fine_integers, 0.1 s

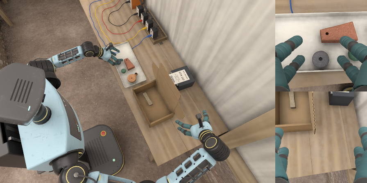R 599 -218 249, 17 64 -75, 99 -12 12, 112, tips 19 -66 131, 19 66 131, -19 66 131, -19 -66 131. L 457 377 72, 71 -7 -70, -10 -100 0, 56, tips 19 36 131, 19 -36 131, -19 -36 131, -19 36 131. Base. Camera 283 -329 1101, 16 38 -91, 90 -43 -1
59932,-21797,24876,-19235,-17881,-8494,11170,1858,-6586,13115,1857,6571,13121,-1857,6573,13120,-1857,-6572,13121,45662,37729,7176,28598,-1381,11945,5631,1857,3632,13104,1857,-3619,13106,-1857,-3620,13115,-1857,3635,13118,0,0,0

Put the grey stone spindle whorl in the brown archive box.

59931,-21788,24883,-19232,-17881,-8489,11170,1858,-6583,13116,1857,6567,13123,-1857,6567,13122,-1857,-6567,13123,46190,37691,4009,28594,-1390,11951,5621,1857,3651,13105,1857,-3620,13100,-1857,-3651,13117,-1857,3669,13120,-2,27,0
